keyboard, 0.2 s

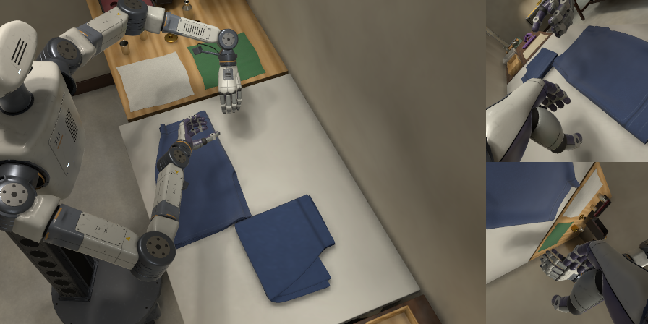R -127 1346 1022, 79 18 58, -60 37 70, 55, tips 15 12 125, 21 82 125, 4 82 126, -13 83 122, -27 85 109. L -82 1434 1208, 0 99 -10, -5 10 99, 55, tips 15 -12 124, 21 -82 126, 4 -81 125, -12 -82 122, -28 -85 109. Base. Camera 1559, -1 83 56, 100 1 0

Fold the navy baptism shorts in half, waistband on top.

R> d6 f26 s13 k2 e10 j16 x1 L> x1
